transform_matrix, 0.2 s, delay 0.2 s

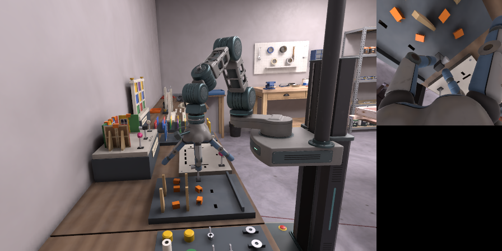R 429 252 68, 0 0 -100, 7 -100 0, 27, tips 0 -23 157, 124 0 138, 0 23 158, -124 0 138. Base. Camera 421 988 402, 5 -97 -24, -100 -4 -5
matrix: 0.997 0.073 -0.002 0.429 0.073 -0.997 0.003 0.252 -0.002 -0.003 -1.000 0.068; gripper: 0.027; thumb: 0.000 -0.023 0.157; index: 0.124 0.000 0.138; middle: 0.000 0.023 0.158; ring: -0.124 0.000 0.138
base: 0.000 0.000 0.000

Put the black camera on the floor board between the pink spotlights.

matrix: 0.997 0.073 -0.003 0.429 0.073 -0.997 0.005 0.252 -0.002 -0.005 -1.000 0.063; gripper: 0.012; thumb: 0.000 -0.014 0.157; index: 0.124 0.000 0.139; middle: 0.000 0.015 0.158; ring: -0.124 0.000 0.139
